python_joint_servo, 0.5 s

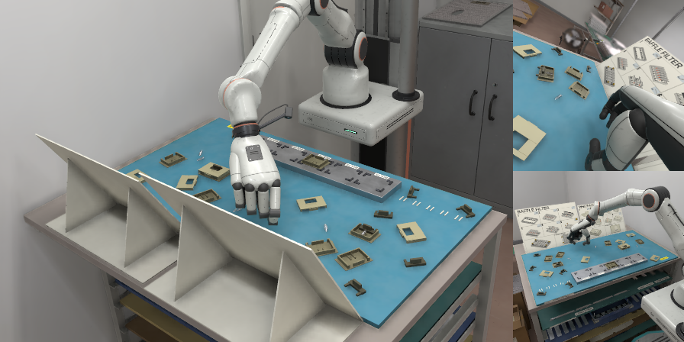R joints -13 42 72 24 48 -76, 768 268 51, 1 1 -100, 60 80 1, 30, tips 23 31 156, 23 102 157, 9 62 106, -14 57 94, -30 55 85. Torso joints 427. Base. Camera 1700 1137 904, -63 -60 -50, -66 75 -7
arm.servo_j([-0.224, 0.741, 1.250, 0.416, 0.845, -1.321])
arm.gripper.move(0.030)
arm.move_thumb(0.023, 0.031, 0.156)
arm.move_index(0.023, 0.102, 0.157)
arm.move_middle(0.009, 0.062, 0.106)
arm.move_ring(-0.014, 0.057, 0.094)
arm.move_little(-0.030, 0.055, 0.085)
torso.move(0.427)
base.move(0.000, 0.000, 0.000)

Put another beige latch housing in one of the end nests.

arm.servo_j([-0.401, 0.871, 1.058, 0.323, 0.794, -1.069])
arm.move_middle(0.009, 0.061, 0.106)
arm.move_ring(-0.014, 0.057, 0.095)
